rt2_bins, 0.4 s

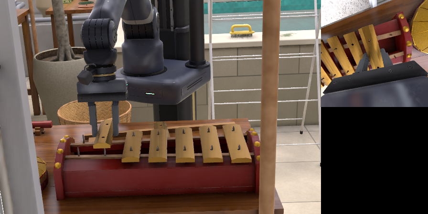R 655 237 130, 15 8 -99, 45 -89 0, 38. Base. Camera 1581 895 585, -83 -45 -34, -47 88 -5

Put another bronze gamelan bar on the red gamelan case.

0 128 128 126 128 128 128 213 128 128 128
